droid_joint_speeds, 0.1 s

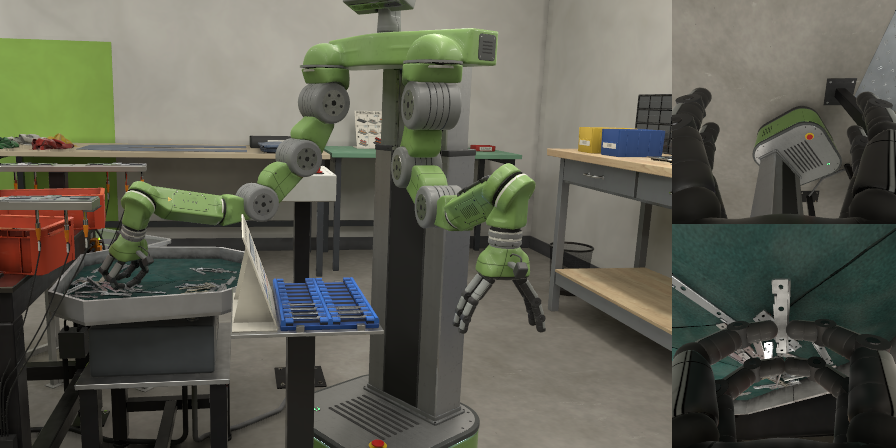R joints 10 27 8 66 123 111 118, 607 -376 35, 9 -37 -92, 97 24 0, 6, tips 19 -12 131, 18 10 131, -18 6 130, -18 -6 130. L joints 64 -26 78 59 58 -145 140, 245 540 114, 0 0 -100, 83 -56 0, 126, tips 18 74 147, 18 -74 147, -18 -74 147, -18 74 147. Torso joints 534. Base. Camera 1234 1228 514, -63 -75 -18, -77 64 2

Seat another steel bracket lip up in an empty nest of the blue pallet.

[-0.20, -0.57, 0.39, 0.62, -0.35, 0.67, -0.52, 1.00, 0.000, 0.000, 0.000, 0.000, 0.000, 0.000, 0.000, 0.000, 0.000, 0.000, 0.000, 0.000, 0.00, 0.00, 0.00, 0.00, 0.00, 0.00, 0.00, 0.00, 0.000, 0.000, 0.000, 0.000, 0.000, 0.000, 0.000, 0.000, 0.000, 0.000, 0.000, 0.000, 0.000, 0.000, 0.000, 0.00]
